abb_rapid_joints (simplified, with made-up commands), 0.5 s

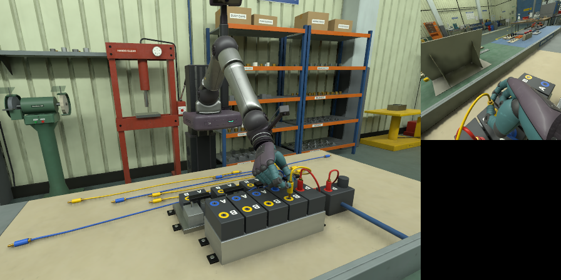R joints 8 59 3 76 41 -15 21, 801 -70 957, 61 36 -71, 52 -85 2, 1, tips 18 37 106, 18 60 108, 6 45 63, -10 43 56, -22 42 51. Torso joints 745. Base. Camera 1193 -436 1212, -90 35 -25, 37 93 -3
MoveAbsJ [7.7,59.1,3.4,76.2,40.9,-15.4,21.4], v10, fine, tool0;
g_MoveTo 0.6;
Set_thumb [18.0,37.3,106.4];
Set_index [18.4,60.4,108.5];
Set_middle [6.2,45.3,62.5];
Set_ring [-10.4,43.1,55.6];
Set_little [-22.0,41.9,50.6];
Set_torso [745.0];
Set_base [0.0,0.0,0.0];

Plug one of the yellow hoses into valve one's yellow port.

MoveAbsJ [8.4,60.5,4.7,76.0,39.3,-16.7,22.1], v30, fine, tool0;
g_MoveTo 0.0;
Set_thumb [22.2,66.0,81.4];
Set_index [25.3,29.5,83.3];
Set_middle [6.3,45.0,62.9];
Set_ring [-10.6,43.4,55.5];
Set_little [-21.4,41.4,51.0];
Set_base [0.1,0.0,0.0];
